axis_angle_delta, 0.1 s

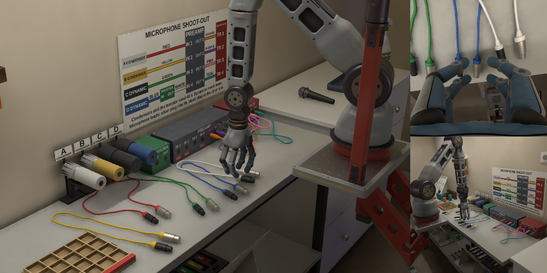R 542 106 73, 0 0 -100, -15 -99 0, 30, tips 18 -23 147, 18 23 147, -18 23 147, -18 -23 146. Base. Camera -308 1360 866, 56 -72 -41, -79 -62 0

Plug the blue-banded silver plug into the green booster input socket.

position: -0.3 0.2 -2.5; rotation: 0.00 -0.02 -1.00 3.4; gripper: 2.5; thumb: 0.0 0.3 -0.1; index: 0.0 -0.4 -0.1; middle: 0.0 -0.4 -0.1; ring: 0.0 0.4 -0.1
